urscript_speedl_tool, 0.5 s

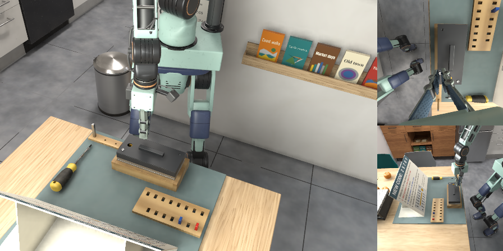R -67 740 757, -1 100 0, -7 0 -100, 8. Base. Camera 864, 6 68 73, 100 -9 0

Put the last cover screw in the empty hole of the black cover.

speedl(in_tool([0.168, 0.067, 0.001, -0.01, 0.02, -1.93]), a=5)
rq_move(255)
set_base([0.000, 0.000, 0.000])
